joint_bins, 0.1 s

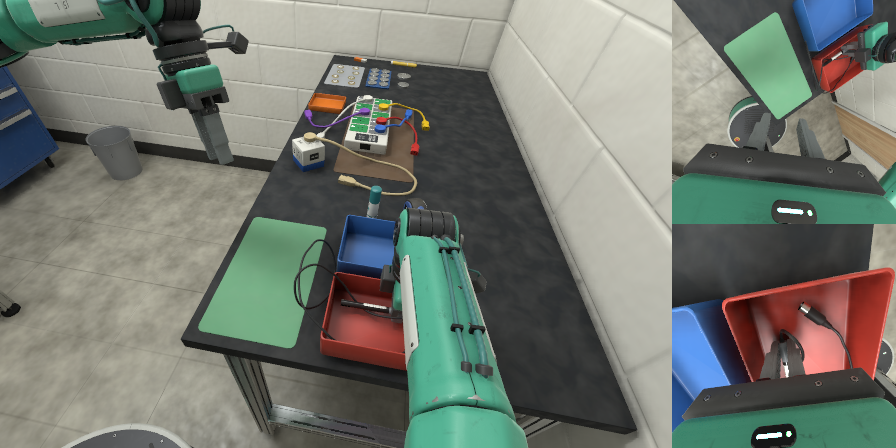R joints 87 24 -99 67 91 -80 92, 728 -163 20, 0 0 -100, -76 -65 0, 11. L joints 101 43 -84 101 -69 84 -121, 575 138 261, 0 -34 -94, -1 -94 34, 40. Torso joints 561. Camera 424 -307 552, 48 52 -71, 76 -64 5

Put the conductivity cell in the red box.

128 128 128 128 128 128 128 1 128 128 128 128 128 128 128 92 128
